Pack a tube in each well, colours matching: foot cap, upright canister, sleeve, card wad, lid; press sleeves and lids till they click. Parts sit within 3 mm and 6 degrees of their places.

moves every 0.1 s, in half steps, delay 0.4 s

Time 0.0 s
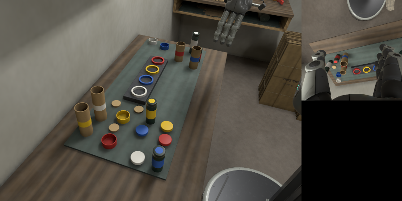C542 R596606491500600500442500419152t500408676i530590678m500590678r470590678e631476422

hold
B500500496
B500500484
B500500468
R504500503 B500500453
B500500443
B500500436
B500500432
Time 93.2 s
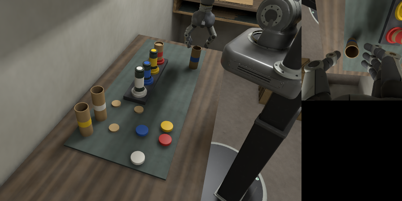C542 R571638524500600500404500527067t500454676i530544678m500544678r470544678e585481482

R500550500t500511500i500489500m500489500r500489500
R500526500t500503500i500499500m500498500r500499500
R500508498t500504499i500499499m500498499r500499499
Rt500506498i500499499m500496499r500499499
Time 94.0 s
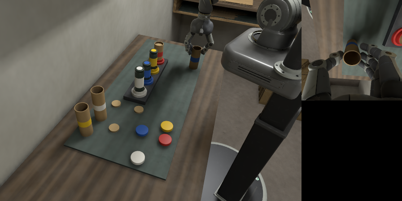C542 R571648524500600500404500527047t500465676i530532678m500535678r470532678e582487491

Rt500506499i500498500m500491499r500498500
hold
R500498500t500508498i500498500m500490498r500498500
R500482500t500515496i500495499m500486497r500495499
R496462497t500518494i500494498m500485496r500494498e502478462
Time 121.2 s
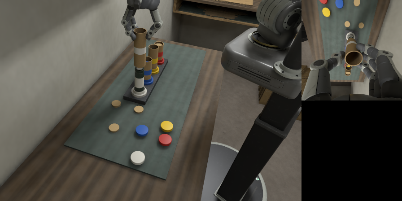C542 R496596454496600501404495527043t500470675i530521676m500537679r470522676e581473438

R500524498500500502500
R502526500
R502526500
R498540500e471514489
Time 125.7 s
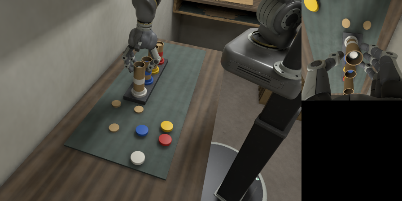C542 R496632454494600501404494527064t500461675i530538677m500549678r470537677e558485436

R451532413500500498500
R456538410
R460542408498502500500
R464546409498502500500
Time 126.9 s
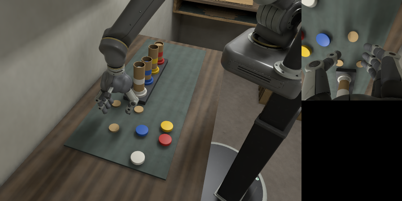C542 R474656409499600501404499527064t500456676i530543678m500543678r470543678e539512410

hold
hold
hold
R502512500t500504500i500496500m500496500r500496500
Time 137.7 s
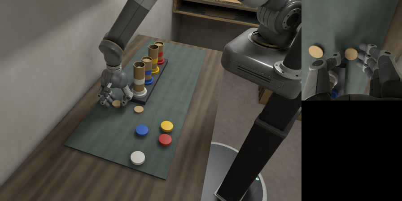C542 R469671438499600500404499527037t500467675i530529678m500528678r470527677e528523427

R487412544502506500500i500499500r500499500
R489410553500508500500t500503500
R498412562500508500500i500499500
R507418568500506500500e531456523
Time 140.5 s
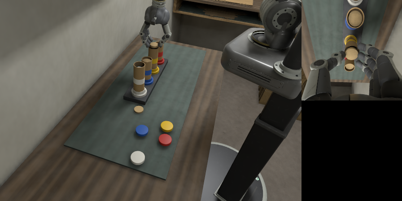C542 R511628502496600501404496527036t500470676i530525678m500528678r470525677e562484458

R500506500
R500508500
hold
hold
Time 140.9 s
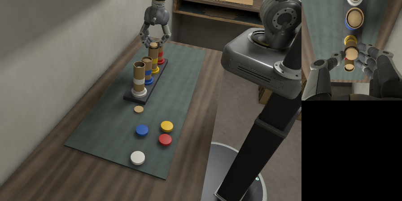C542 R510628502496600501404496527036t500470676i530525678m500528678r470525677e561484458

hold
hold
R500502500t500502500m500497500
Rt500499500m500499500
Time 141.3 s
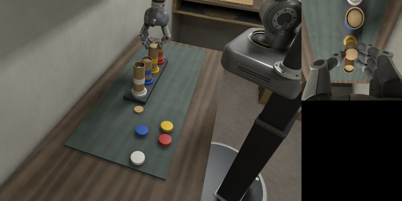C542 R510630502496600501404496527036t500470676i530525678m500528678r470525677e560485458

R502502500t500498500i500502500m500501500r500502500
Rt500497500i500503500m500503500r500503500
Rt500496500i500505500m500504500r500505500
Rt500491500i500511500m500508499r500510500
Rt500489500i500511500r500510500
Rt500493500
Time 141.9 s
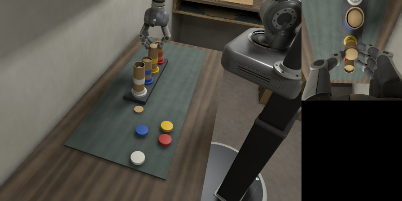C542 R510630502496600501404496527037t500469676i530525678m500529679r470525677e560485459

Rt500497500m500503500
R500498500t500497500i500505500m500505500r500505500
R500488500500496500500t500497500i500505500r500505500
R499478496500494500500t500497500
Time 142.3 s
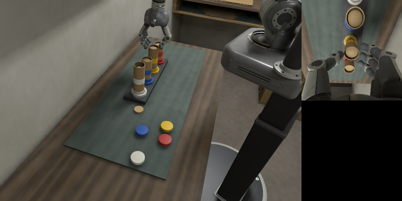C542 R510630502496600501404496527051t500462676i530534678m500536678r470534677e560485459

R491474470500494500500
R481472440500492500500
R473476417500490498500
R469480404500490498500r500501501
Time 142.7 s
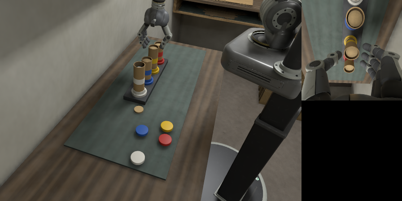C542 R510629502496600501403496526060t500457676i530540678m500541678r470540677e561485458

R466484399500490498500
R466486397500490498500
R464490397498490500500
R464496397498490500500e493504456
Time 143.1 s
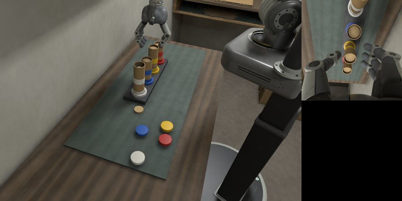C542 R506623490496600501402496520062t500456676i530542678m500542678r470542677e564481452

R468506399500490498500
R470518400500490500500
R474542409498490500500
R480566422498492500500
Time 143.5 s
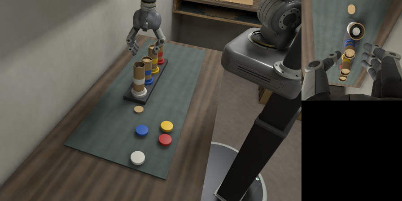C542 R499620467497600501401497512062t500456676i530542678m500542678r470543678e565480442

R494586440498494500500
R507596455500492500500
R518600466500492500500
R519602473498494502500
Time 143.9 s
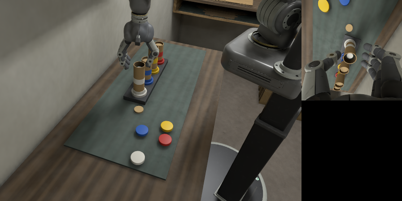C542 R492625445498600501400498504062t500456676i530542678m500542678r470543678e560484433

R515600480498494502500
R512592486500492500500
R508564491500494500500
R505536497500494502500
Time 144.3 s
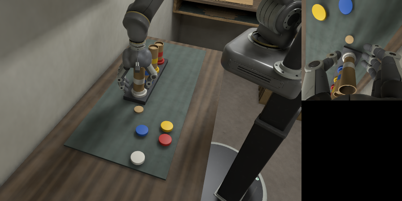C542 R493645434499600501400499499063t500456676i530542678m500542678r470543678e548494428

R502514502
hold
hold
hold
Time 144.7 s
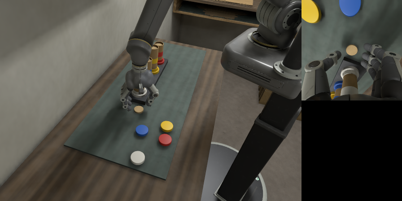C542 R495665430500600500400500494063t500456676i530542678m500542678r470543678e538506427

R502512500t500508501i500492501m500492501r500491500
R502524500t500512501i500488501m500489501r500488500
R500526500t500512500i500488500m500488500r500488500
R500520500t500512500i500488500m500488500r500488500
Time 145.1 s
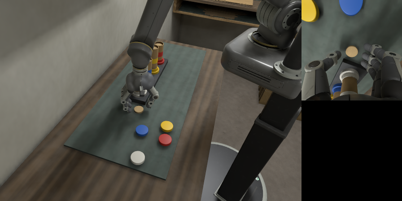C542 R495667430499600500400499492063t500456676i530542678m500542678r470543678e537507427

R500512500t500504499i500498499m500498499r500498499
Rt500507498i500497499m500498499r500497499
Rt500509498i500498499m500498499r500498499
hold
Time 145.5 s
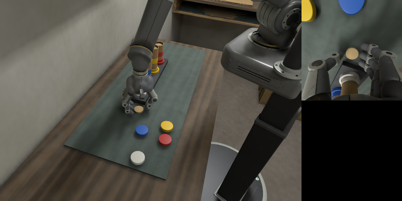C542 R496671430499600500400499492044t500465676i530533678m500533678r470533678e535510427

hold
R496508501t500508499
R496506501t500507499
R496504501t500506499
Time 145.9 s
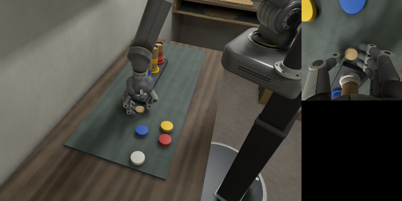C542 R496671430500600500400500492039t500467676i530529677m500528677r470528678e534511427

R496496499
R496472499
R498442502m500496499
R500414502m500495499e550440494
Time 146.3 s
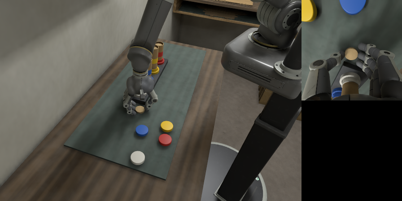C542 R496671430500600500400500492038t500467676i530527677m500529678r470527677e534511427

R501398504e562432494
R501394506500500500500e567430501
R500392510e568436505
R499392516500500500500e567440511
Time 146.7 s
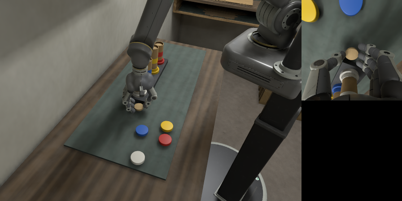C542 R495665430499600500400499492036t500470675i530527677m500530678r470527677e538506427

R500396526e566448517
R500410536500500500500e556458519
R498426546
R497454558500500500500
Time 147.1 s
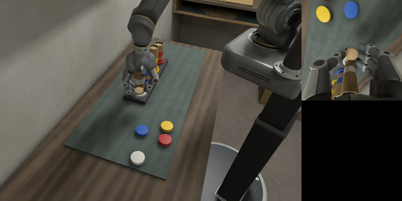C542 R495641431498600500400498492036t500470675i530527677m500529678r470527677e553491428

R497482568
R497506568
R497520558500500500500
R499524532
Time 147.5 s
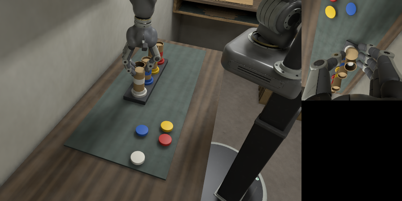C542 R495621439497600500400497492036t500470675i530527677m500529678r470527677e566481432

R500522510
hold
R502504500
hold
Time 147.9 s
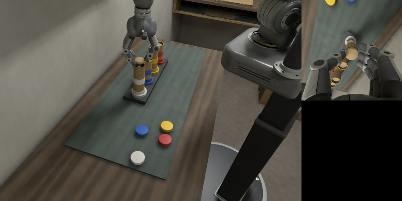C542 R495621453497600499400497492036t500470675i530527677m500529678r470527677e564481438

hold
R498504500
R498508498
R498508500
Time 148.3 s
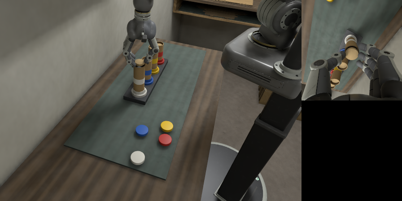C542 R495624455497600499400497492036t500470675i530527677m500529678r470527677e562482439

R500508500
hold
hold
hold
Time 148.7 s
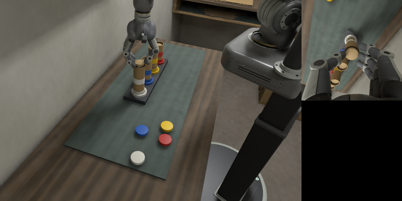C542 R494625454497600500400496492036t500470675i530527677m500529678r470527677e561483439

Rt500501500m500497499
R500502500t500501500m500499500
Rt500498500i500502500m500502500r500502500
Rt500497500i500503500m500503500r500503500
Rt500496500i500505500m500504500r500505500
Rt500491500i500509500m500508500r500509500
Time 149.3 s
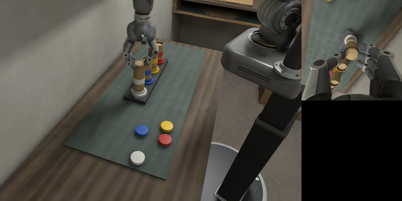C542 R494626454496600500400496492036t500470675i530527677m500529678r470527677e561483439

Ri500508500m500506500r500509500
Ri500506501
Ri500503501
Rt500496500i500505500m500503500r500504500
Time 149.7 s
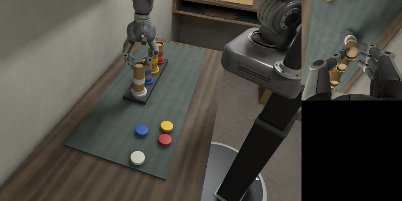C542 R494626454496600500400496492042t500467676i530529677m500532678r470529677e561483439

R502494500t500493500i500507500m500507500r500507500
R501488496500498500500
R494486473
R491490444500498500500i500502500
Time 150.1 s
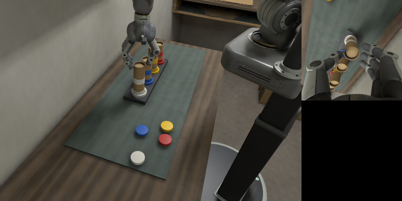C542 R494626454496600500400496492055t500460676i530538678m500538678r470538678e561483439

R491502421
R493512410500498498500
R496524402
R500532399
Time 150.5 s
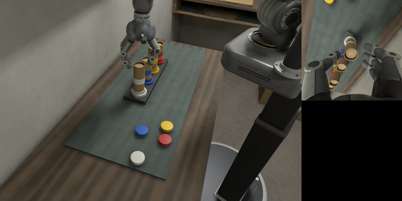C542 R494624450496600499400496491067t500454676i530544678m500544678r470544678e562482438

R504538399
R506542402500500500500e485526441
R506544402
R506544402500500500500
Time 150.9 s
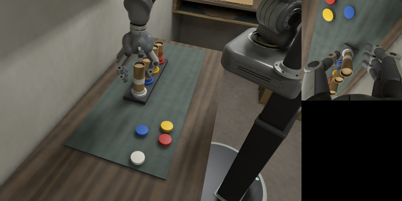C542 R492628430498600500401498490068t500453676i530544678m500545678r470544678e560484429

R510546404
R510548404498502500500
R510550404
R507550406
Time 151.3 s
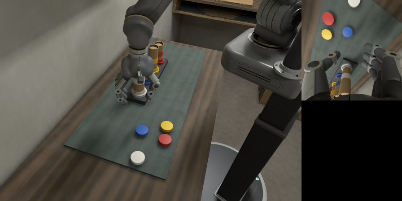C542 R494637407498600500401498490068t500453676i530544678m500545678r470544678e557490417

R509550408500500500500
R508550414500500498500
R506548426
R505544442498502500500
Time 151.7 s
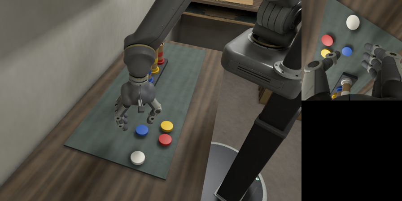C542 R496648386499600500400499491068t500453676i530544678m500545678r470544678e554499404

R503534468
R501524492
R500512502
hold
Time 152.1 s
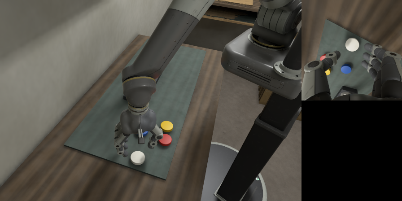C542 R497659368501600501400501492068t500453676i530544678m500545678r470544678e552510391

hold
hold
R500516500t500508500i500492500m500492500r500492501
R500532500t500512500i500488500m500488500r500488501
